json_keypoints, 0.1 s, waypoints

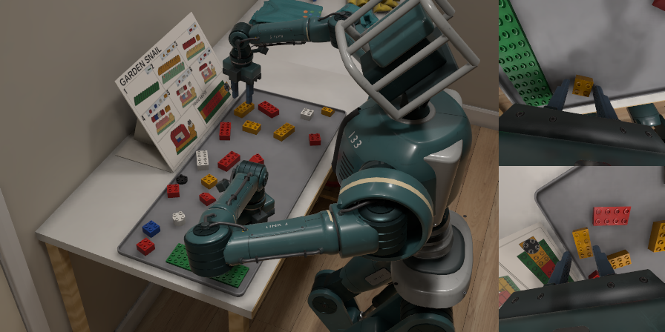R 505 -504 62, -1 1 -100, -93 38 1, 42. L 342 38 28, 1 2 -100, -60 -80 -2, 46. Base. Camera 73 1073 1188, 19 -73 -65, -97 -25 -1
{"right": {"points": [505.8, -504.8, 181.5, 533.6, -515.5, 61.2, 476.5, -492.2, 61.8]}, "left": {"points": [340.8, 36.2, 147.9, 322.8, 11.9, 27.3, 362.1, 64.3, 28.7]}, "base": [0.0, 0.0, 0.000]}

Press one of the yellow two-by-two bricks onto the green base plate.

{"right": {"points": [505.8, -504.7, 181.5, 533.6, -515.4, 61.2, 476.5, -492.2, 61.7]}, "left": {"points": [340.7, 36.3, 147.5, 330.0, 21.7, 27.1, 354.7, 54.7, 27.9]}, "base": [-0.3, 0.0, -0.001]}
